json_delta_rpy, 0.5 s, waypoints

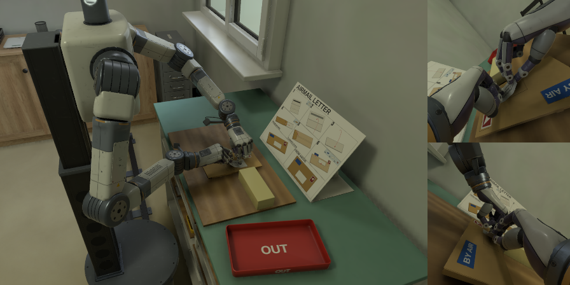R 431 -121 59, 73 0 -68, 68 0 73, 0, tips 15 39 124, 24 53 125, 8 53 125, -10 43 56, -21 42 51. L 486 -119 37, 4 -38 -92, -8 92 -38, 0, tips 21 -44 80, 17 -47 124, 7 -44 74, -10 -40 66, -23 -38 59. Base. Camera 58 -1005 854, 27 76 -60, 95 -32 2

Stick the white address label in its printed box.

{"right": {"position": {"x": 0.6, "y": -0.3, "z": -0.2}, "grip": 0.02, "thumb": {"thumb_x": 0.0, "thumb_y": 1.0, "thumb_z": -0.1}, "index": {"index_x": 1.7, "index_y": 4.7, "index_z": 0.9}, "middle": {"middle_x": 0.0, "middle_y": 3.8, "middle_z": -0.1}, "ring": {"ring_x": -0.4, "ring_y": -0.6, "ring_z": 0.2}, "little": {"little_x": -0.1, "little_y": -0.1, "little_z": -0.1}}, "left": {"position": {"x": 0.2, "y": 0.7, "z": -4.2}, "rotation": {"roll": 0.3, "pitch": 0.0, "yaw": 0.0}, "thumb": {"thumb_x": 0.0, "thumb_y": -0.3, "thumb_z": 0.0}, "index": {"index_x": -0.2, "index_y": -1.3, "index_z": 0.2}, "middle": {"middle_x": 0.0, "middle_y": 0.0, "middle_z": -0.1}, "ring": {"ring_x": 0.0, "ring_y": 0.0, "ring_z": -0.1}, "little": {"little_x": 0.0, "little_y": 0.1, "little_z": 0.0}}, "base": {"forward": 0.0, "left": -0.1, "turn_left": 0.0}}
